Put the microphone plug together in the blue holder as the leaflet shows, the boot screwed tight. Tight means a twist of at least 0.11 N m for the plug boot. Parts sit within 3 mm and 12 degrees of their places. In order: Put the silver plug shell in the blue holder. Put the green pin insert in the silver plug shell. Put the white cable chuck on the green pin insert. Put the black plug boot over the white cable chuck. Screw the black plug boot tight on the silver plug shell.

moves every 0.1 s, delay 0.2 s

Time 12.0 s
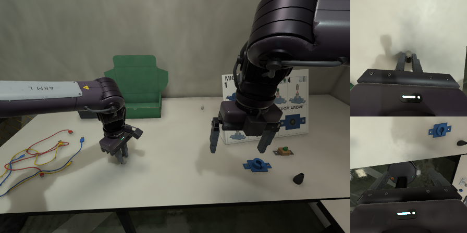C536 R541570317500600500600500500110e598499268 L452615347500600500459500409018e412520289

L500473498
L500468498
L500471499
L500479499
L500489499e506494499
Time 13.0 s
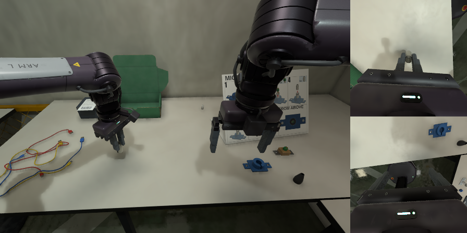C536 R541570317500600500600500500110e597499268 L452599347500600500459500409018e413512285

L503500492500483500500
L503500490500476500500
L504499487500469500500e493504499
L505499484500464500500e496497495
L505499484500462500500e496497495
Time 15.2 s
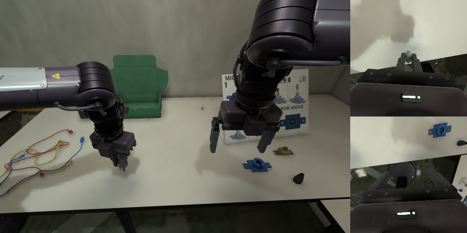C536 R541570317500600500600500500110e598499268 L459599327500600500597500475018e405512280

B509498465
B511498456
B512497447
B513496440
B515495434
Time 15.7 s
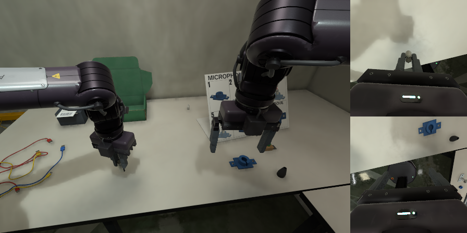C536 R541570317500600500600500500110e599499267 L459599328500600500597500475018e407512283

B516495428
B517495424
B518495422
B518495422
B518495422
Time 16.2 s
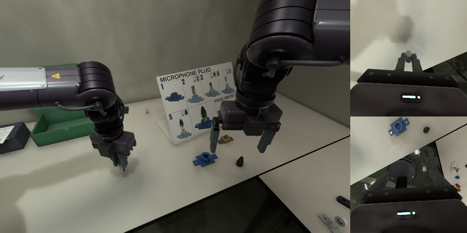C536 R541570317500600500600500500110e599499266 L459599328500600500597500475018e407512284

B517495424
B516495428
B515495433
B515496438
B513497445
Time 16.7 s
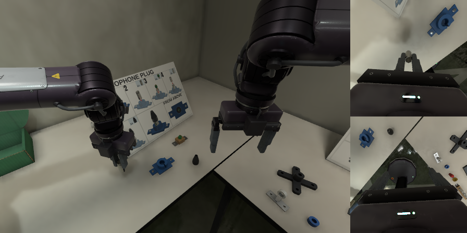C536 R541570317500600500600500500110e599499266 L459599327500600500597500475018e406512283

B511497453
B508498462
B506499472
B504499482
hold
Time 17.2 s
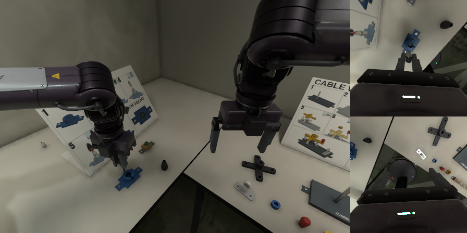C536 R540570317500600500600500500110e598499267 L459599327500600500597500475018e405512280

hold
hold
hold
hold
hold
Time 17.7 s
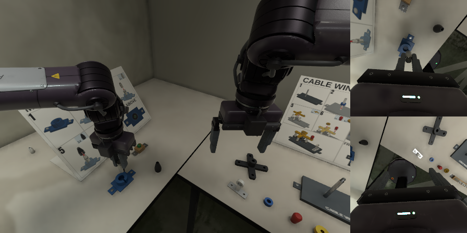C536 R541570317500600500600500500110e598499268 L459599327500600500597500475018e405512280

L497503499500499500500
L493506498500497500500
L493510498500497500500
L495512498500498500500
L498512498
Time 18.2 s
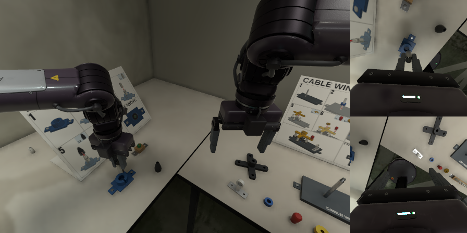C536 R541570317500600500600500500110e597499268 L457601327500600500597500477018e403514279

L500510499
L500506499
hold
hold
hold
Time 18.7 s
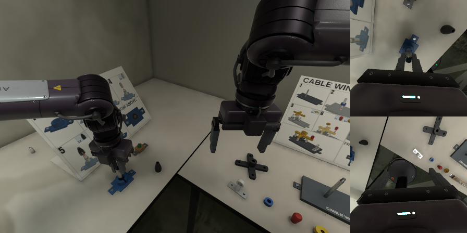C536 R541570317500600500600500500110e597499268 L456606327500600500598500478018e402516280

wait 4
L500504499500504500500
L500508499500507500500
L500509499501505500500
L501507499
L500504499500496500500
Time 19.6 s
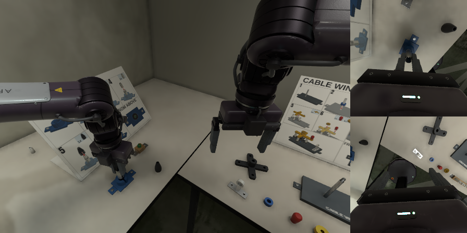C536 R541570317500600500600500500110e597499268 L456609327500600500596500472018e402517281

L500502499500491500500
L500502499500490500500
L500503499500492500500e502500502
L500504499500498500500
L501505499500504500500
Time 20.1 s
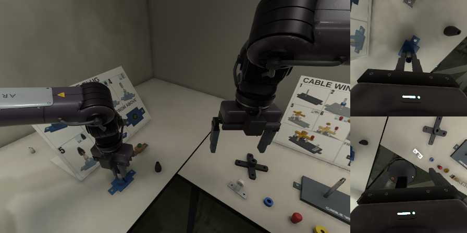C536 R541570317500600500600500500110e597499268 L456611327500600500599500483018e402518282

L500507499500505500500
L500505499500504500500
hold
hold
L500500499500500500517
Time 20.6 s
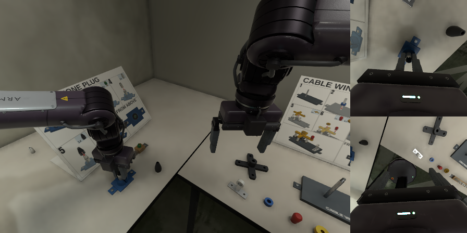C536 R541570317500600500600500500110e598499268 L456614327500600500598500479018e402519282

L500500499
hold
hold
hold
hold
L501498499
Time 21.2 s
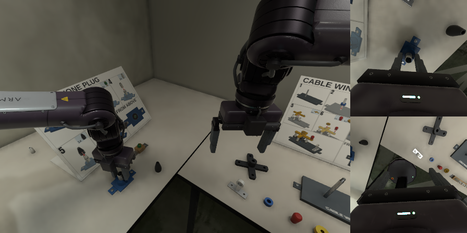C536 R541570317500600500600500500110e598499268 L456614327500600500598500478035e402519282

L500491499500502500500
L501484501500505500506
L503481511500508500500
L506481524500511500500
L510488539500514500500e530492516
L512496549500515500500e540497523
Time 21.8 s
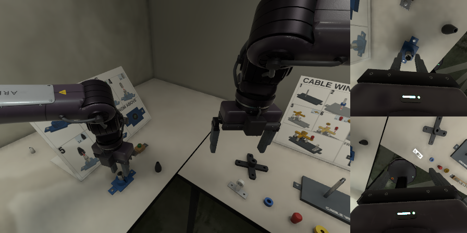C536 R541570317500600500600500500110e598499269 L457607331500600500595500469041e406516283

L513499552500514500500e544502524
L512499549501513500500e545506523
L510501540501511500500e539508518
L507504529501508500500
L504508516501505500500
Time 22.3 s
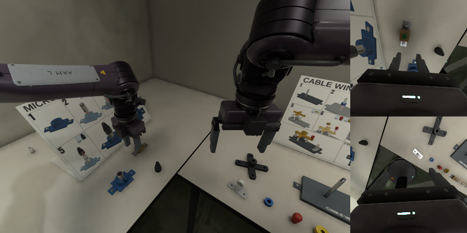C536 R540570317500600500600500500110e597499268 L463605357500600499584500446041e428516294

L501510506
L499507501
hold
hold
hold
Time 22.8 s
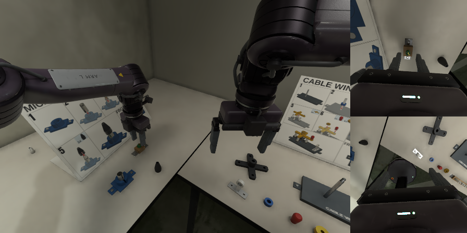C536 R541570317500600500600500500110e598499268 L465609364500600500580500441041e432520297

hold
L499500499
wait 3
L499507498500500500489
L498514498e498515506
L498513499e499515506
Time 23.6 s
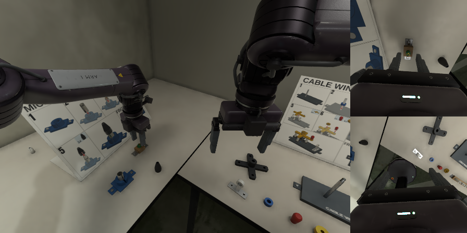C536 R540570317500600500600500500110e597499268 L465611364500600500580500441041e432520297

L499507500
L500503499
hold
hold
L500499499500500500471
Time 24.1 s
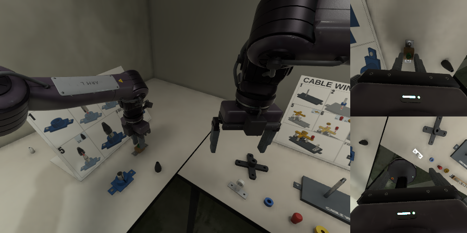C536 R540570317500600500600500500110e597499268 L464615364500600500580500441030e431524299

hold
hold
hold
hold
L499494498
L499487498
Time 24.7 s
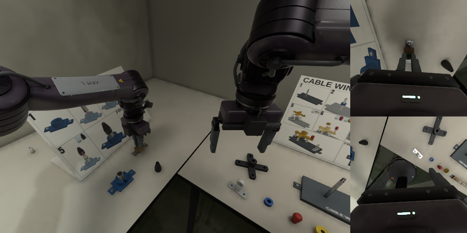C536 R540570317500600500600500500110e597499268 L464615364500600500580500441013e431524299

L500480499
L500478499
L500481499
L500486499
L500492498
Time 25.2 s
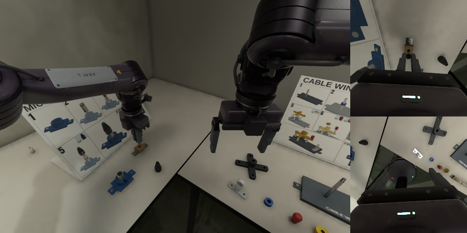C536 R540570317500600500600500500110e597499268 L464606364500600500580500441013e431520297

hold
hold
hold
L499498499500505500500
L499496499500512500500
L500492499500521500500
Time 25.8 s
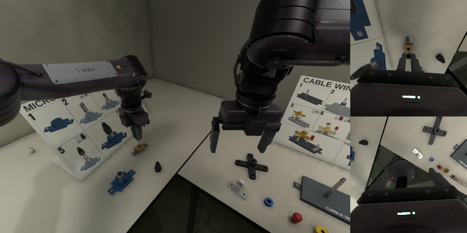C536 R540570317500600500600500500110e597499268 L464604364500600500580500440013e432519296

L500490498500528500500
L500489497500532500500
L499490495500535500500
L498494491500537500500
L497498488500538500500e491497496
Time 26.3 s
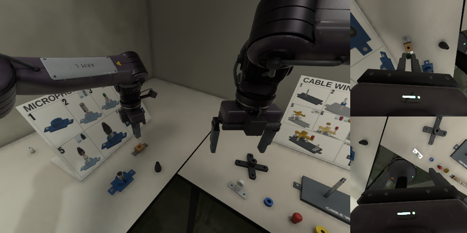C536 R540570317500600500600500500110e597499268 L464599363500600500542500409013e434513294

L496499487500538500500e489498496
L496500486500537500500e490498496
L497499486500537500500e490497495
L497499486500537500500e490499496
L497499486500538500500e491499496
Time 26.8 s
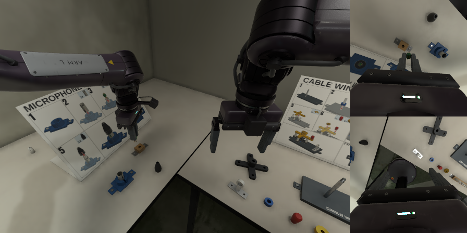C536 R541570317500600500600500500110e597499268 L463598357500600500472500404013e427510291

L497499486500538500500e493497496
L497499486499537500500e492499497
L497500486499537500500
L497500487500538500500e491500496
L497499487500538500500e491500495
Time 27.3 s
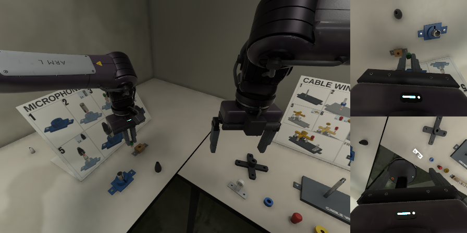C536 R540570317500600500600500500110e597499268 L461599350500600500416500446013e421509287

L496499486500537500500
L497499486500537500500e492499495
L497499486500537500500e492500496
L497500486499538500500
L497500486499538500500e493499496
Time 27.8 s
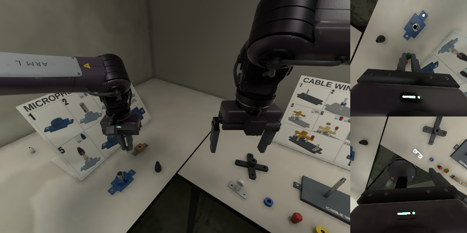C536 R541570317500600500600500500110e597499268 L460598343500600500401500515013e416508284

L497499486500537500500e491501496
L497499486500537500500e494498494
L498499487500538500500e494499495
L497500486499538500500e492502496
L497499486499537500500
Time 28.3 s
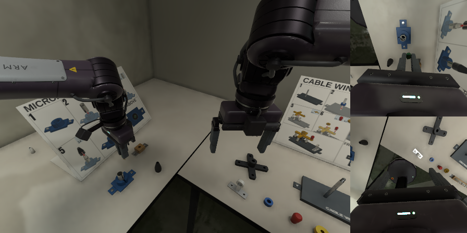C536 R541570317500600500600500500110e598499268 L458598336500600500436500577013e411507280

L497499487500537500500
L497500487500537500500e492502496
L498500487499533500500e492504498
L498502490499527500500
L499507494500518500500
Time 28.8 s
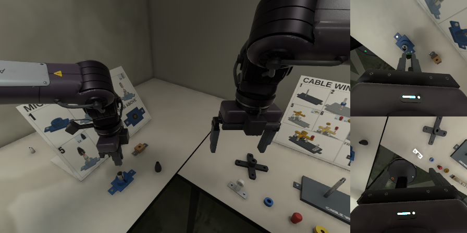C536 R541570317500600500600500500110e597499268 L457599329500600500501500600013e407507277

L500511496500509500500
L500508497
hold
hold
hold
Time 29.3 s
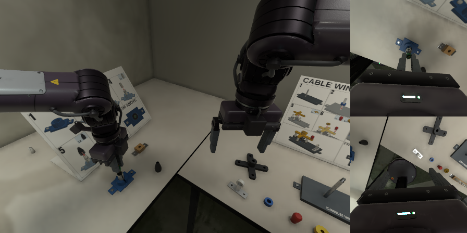C536 R541570317500600500600500500110e597499268 L456602327500600499524501597013e406508277

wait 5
L499503499501505500500e498506504
L499507500501509500500e496511506
L499510499500508500500
L500510499500506500500
L501508499500504500500
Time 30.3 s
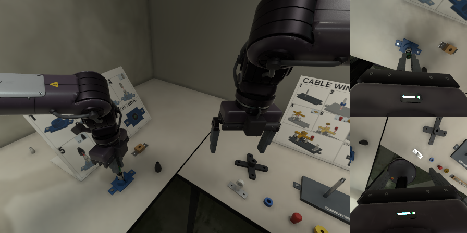C536 R541570317500600500600500500110e597499268 L456604327500600500532500595013e405511278

L500506499500500500500
L500504499500493500500
L500502499500487500500
L500501499500484500500
L500499499500485500500
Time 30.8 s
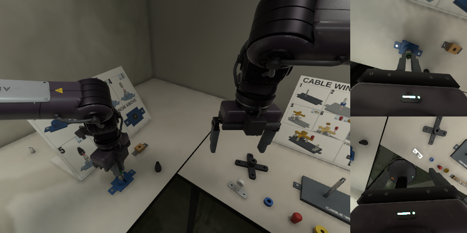C536 R541570317500600500600500500110e597499268 L456608327500600500529500596013e404513280

L500500499500498500500
L500501499500510500500
L500501499500510500500
hold
L500499499
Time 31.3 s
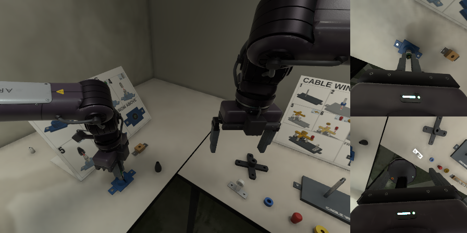C536 R541570317500600500600500500110e597499268 L456609327500600500524500597013e404513280

hold
L500499499501500500517
hold
hold
hold
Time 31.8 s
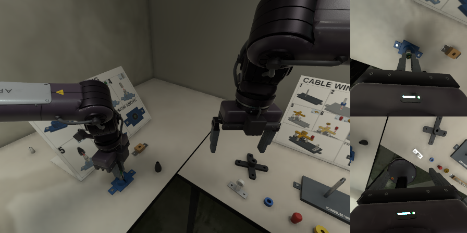C536 R541570317500600500600500500110e597499268 L456609327500600500526500597013e404513280

hold
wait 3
R500498499 L500498499
R500494499e499495502 L500494499e502494501
R500489499e499489502 L500489499e502489502
R500484498e499484502 L501484499e502484502
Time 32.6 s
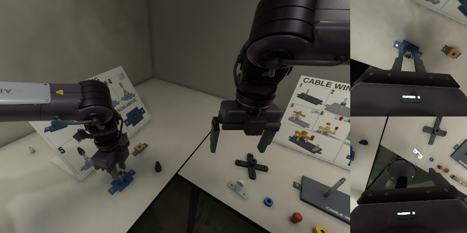C536 R541569317500600500600500500110e597498268 L456608327500600500526500597030e404512279

R500480498e499481501 L500479499e501481501
R500475499e498478501 L500475499e501479500
R500474499e497478501 L500474499e501478500
R500477499e498479501 L500477499e502479501
R500479499e498480502 L500479499e502481502
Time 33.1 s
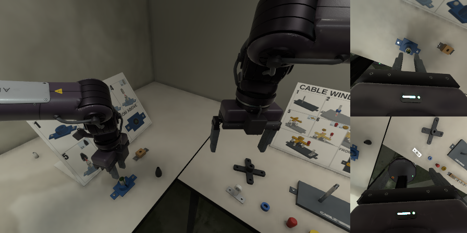C536 R541568317500600500600500500110e597497268 L456607327500600500526500597030e404511279

R500480499e498480502 L501480499e501481502
R500479499e499480502 L501479499e501480502
R500478499e499479502 L500479498e501479502
R500478499e499479502 L500478498e501479502
R500479499e499479502 L500478499e502479502
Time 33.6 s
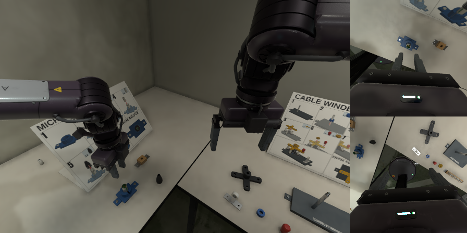C536 R540568317500600500600500500110e597497268 L456607327500600500526500597030e404511279

R500479499e499479501 L500478499e502479502
R501479499e499479501 L500479499e502480502
R501480498e499480502 L500480499e502480502
R500479498e499480502 L500479499e502480502
R500479499e498480502 L500479499e502480502
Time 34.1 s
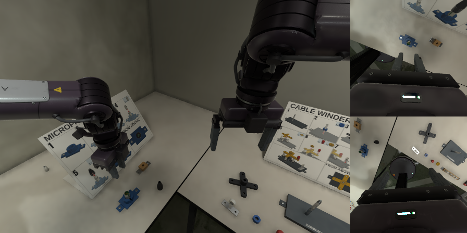C536 R541568317500600500600500500110e597497268 L456607327500600500526500597030e404511279

R500479499e498480502 L500479499e501480502
R500479499e498479502 L500479499e501480502
R500480498e499480502 L500480498e502480502
R500484498e500482503 L500483498e502482503
R500489499e500486503 L500488499e502487504
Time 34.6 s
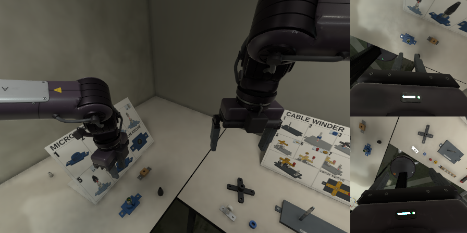C536 R541568317500600500600500500110e597497268 L456607327500600500526500597030e404511279

R500494499e499493503 Le502494503
Re499498502
L500499499
hold
hold
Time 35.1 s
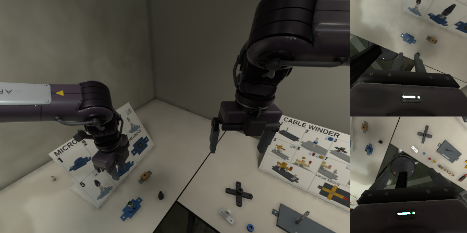C536 R540570317500600500600500501110e598499268 L456609327500600500526500597030e404513279

L494502497499496498510
L487506495499492497500
L477512493499487496500e473522490
L468517491499482494500e464530482
L460522490500477492500e459537472
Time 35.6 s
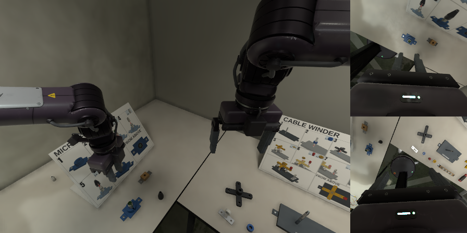C536 R540570317500600500600500500110e597499268 L450612325504600499514500599031e397518277

L457523490501475491500e459540464
L456524489501474491500e463542458
L456524490502474492500e470542455
L455524491503474492500e477541452
R502500499 L455524491504474492500
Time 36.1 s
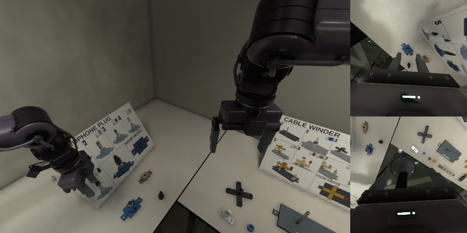C536 R541569317500600500600500500110e598499268 L428625321519598506467501595040e377540255

L455524491505474493500
L455523492506474494500
L454523492507473494500
L453523494507474494500
L453522500507476495500
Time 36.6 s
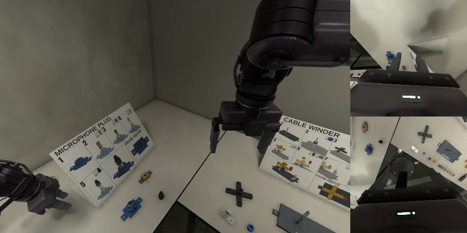C536 R541570317500600500600500500110e598499269 L402639316525593527426500567040e372556227

L453520509507478497500
L455516521505482498500e497492514
L459511532504486499500
L466507541503491499500
L471503545502495500500
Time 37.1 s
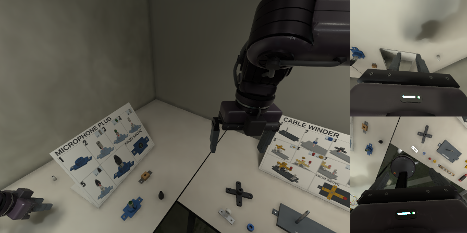C536 R541570318500600500600500500110e598499269 L376650325517588545406501534040e372555226

L474501547502497500500
L476500547501497500500
L476501546
L478502543501498501500
L484507532
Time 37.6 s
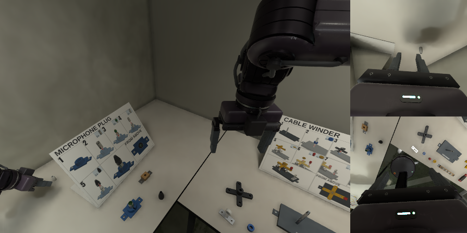C536 R541570317500600500600500500110e598499268 L360652350515587547404501528040e375553254

L491512520
L496514510
L499514504501499500500
L501508500
hold
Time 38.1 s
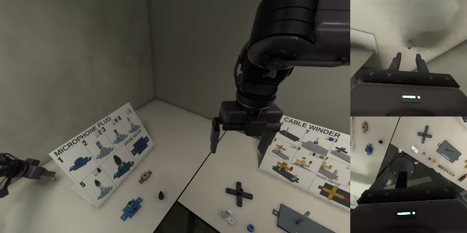C536 R541570317500600500600500500110e598499268 L354659360514586548403501526040e383560268

hold
hold
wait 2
L502498499
hold
hold
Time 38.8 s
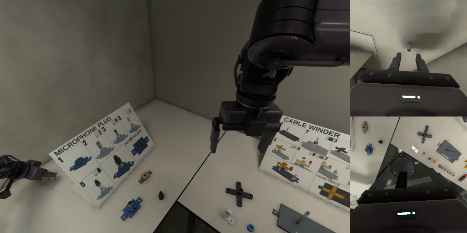C536 R541570317500600500600500500110e598499268 L354660360514586549403501526040e383561268

hold
L502504499500500501490
L502511500
L502515500
L501513499
L501508499
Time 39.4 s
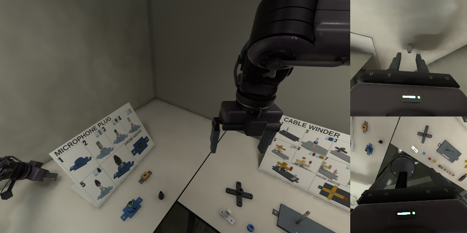C536 R541570317500600500600500500110e598499268 L355663361513586549403500526030e384564270

L501503499
L501501498
hold
hold
L502498499500500500470
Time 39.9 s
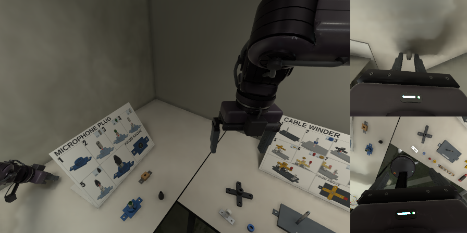C536 R541570317500600500600500500110e598499268 L354667361513586549403500526030e386566271

hold
hold
hold
hold
hold
L501497499
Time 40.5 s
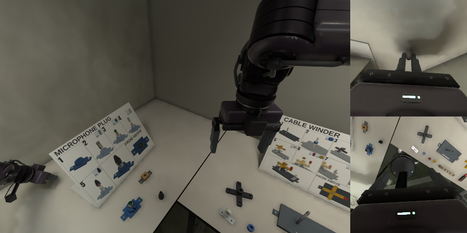C536 R541570317500600500600500500110e598499268 L355667361513587548403500526013e386566271

L501489499
L501479498
L501470498
L501466498
L501470498
L501477499
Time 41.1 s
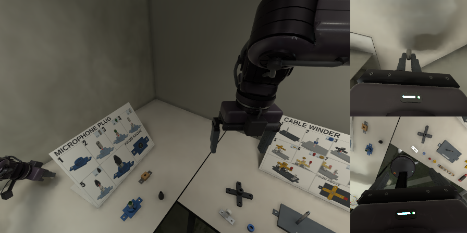C536 R541570317500600500600500500110e598499268 L354658361513586549403500526013e382558267

L501487499
hold
hold
hold
L502499492500497500500
